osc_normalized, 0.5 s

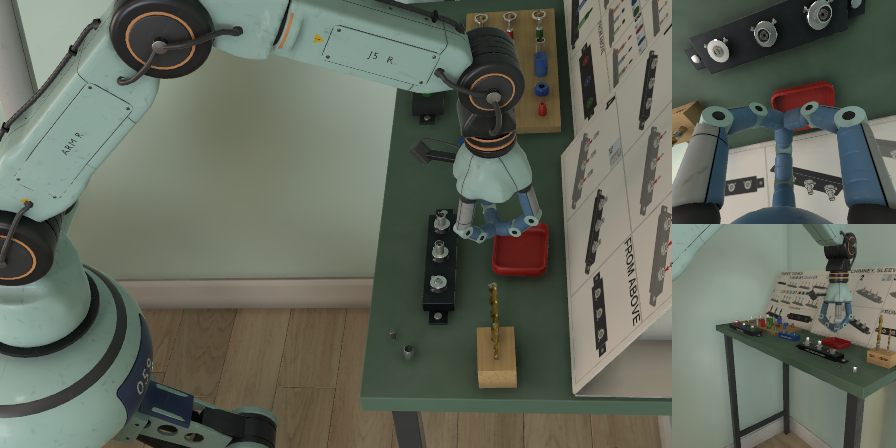R 551 60 66, 0 0 -100, 75 66 0, 0, tips 0 -7 132, 7 3 132, -6 3 132. Camera 552 -797 958, -16 70 -70, 99 8 -15

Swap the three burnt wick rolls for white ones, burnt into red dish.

[0.181, 0.112, -0.199, 0.000, -0.003, 0.420, 1.00, 0.000, 0.000, 0.000, 0.000, 0.000, 0.000, 0.000, 0.000, 0.000]
